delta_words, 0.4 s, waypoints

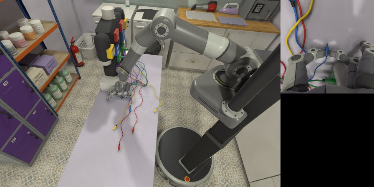R -118 881 702, -12 99 0, -99 -12 -3, 4, tips 0 -16 157, 30 107 170, 0 11 159, -30 108 170. Base. Camera 887, 3 76 64, 100 -3 0

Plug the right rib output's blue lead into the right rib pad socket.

R right 2 up 6 near 12 close 4t500509495i500490506m500486491r500493504 B500500500
